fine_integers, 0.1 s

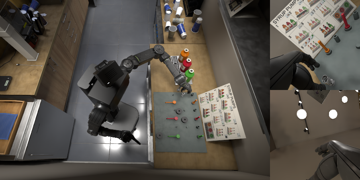R 353 -244 372, 80 -18 57, -57 3 82, 81, tips 13 -10 103, 18 89 104, 3 90 105, -11 90 102, -24 88 86. L 577 350 94, 0 0 -100, -98 -22 0, 42, tips 13 -12 105, 20 -67 105, 5 -67 105, -9 -34 55, -18 -33 50. Base. Camera 396 -308 1275, -19 37 -91, 91 42 -1
35267,-24441,37172,8527,6163,13275,8060,1255,-1042,10327,1775,8905,10425,331,8967,10526,-1054,8997,10216,-2368,8788,8574,57699,34984,9351,-24513,19648,-77,4226,1256,-1174,10477,2007,-6662,10537,533,-6657,10511,-867,-3397,5529,-1788,-3298,4972,0,0,0

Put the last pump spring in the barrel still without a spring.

35283,-24443,37164,8535,6162,13276,8060,1252,-1034,10330,1776,8898,10428,330,8961,10529,-1056,8989,10218,-2368,8783,8577,57707,34988,8354,-24589,19708,-37,3851,1256,-1474,10477,2007,-6362,10537,533,-6357,10511,-875,-3402,5486,-1829,-3303,4890,-1,1,0
